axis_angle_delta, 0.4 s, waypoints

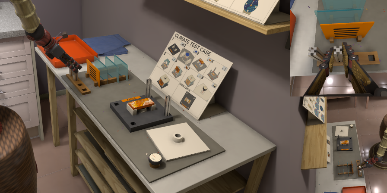R 529 579 95, 65 4 -76, 6 -100 0, 19. Camera 86 -856 836, 44 73 -52, 88 -48 7

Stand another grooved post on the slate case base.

position: 0.0 0.0 1.8; gripper: 0.9
